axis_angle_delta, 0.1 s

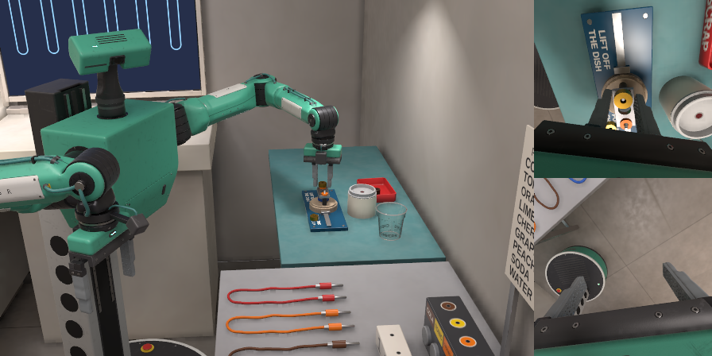R 424 -549 255, 0 0 -100, 0 -100 0, 110. L 515 390 86, 0 0 -100, 99 16 0, 32. Base. Camera 1022 -1252 812, -36 85 -38, 92 38 -2

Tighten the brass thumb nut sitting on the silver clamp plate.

right position: 0.0 0.0 0.0; rotation: -0.45 -0.89 0.03 0.1
left position: 0.0 0.1 0.0; rotation: -0.02 -0.02 1.00 15.2; gripper: 1.3
base: 0.0 0.0 0.0
